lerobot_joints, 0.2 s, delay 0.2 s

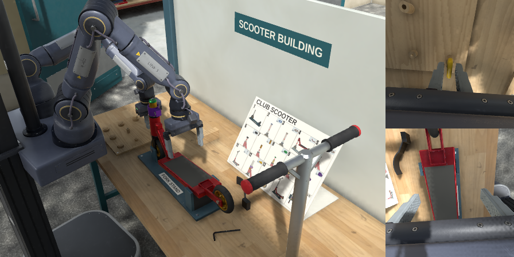R joints 38 14 -8 113 -29 38 -106, 290 -499 961, -2 -12 -99, -99 17 0, 110. L joints -6 80 30 84 -71 53 -24, 456 -56 788, 0 0 -100, 99 -17 0, 20. Torso joints 579. Base. Camera -387 -1318 1723, 55 63 -54, 73 -68 -5
{"right_j1.pos": 38.1, "right_j2.pos": 13.7, "right_j3.pos": -8.3, "right_j4.pos": 112.8, "right_j5.pos": -28.7, "right_j6.pos": 38.1, "right_j7.pos": -105.6, "right_grip.pos": 100, "left_j1.pos": -6.3, "left_j2.pos": 80.0, "left_j3.pos": 30.2, "left_j4.pos": 83.6, "left_j5.pos": -70.7, "left_j6.pos": 53.3, "left_j7.pos": -24.1, "left_grip.pos": 18, "t1.pos": 579.1, "forward.pos": 0.0, "left.pos": 0.0, "turn_left.pos": 0.0}

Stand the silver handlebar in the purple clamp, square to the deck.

{"right_j1.pos": 38.1, "right_j2.pos": 13.7, "right_j3.pos": -8.3, "right_j4.pos": 112.8, "right_j5.pos": -28.7, "right_j6.pos": 38.1, "right_j7.pos": -105.6, "right_grip.pos": 100, "left_j1.pos": -6.3, "left_j2.pos": 80.0, "left_j3.pos": 30.2, "left_j4.pos": 83.6, "left_j5.pos": -70.6, "left_j6.pos": 53.4, "left_j7.pos": -24.1, "left_grip.pos": 0, "t1.pos": 579.1, "forward.pos": 0.1, "left.pos": 0.1, "turn_left.pos": 0.0}
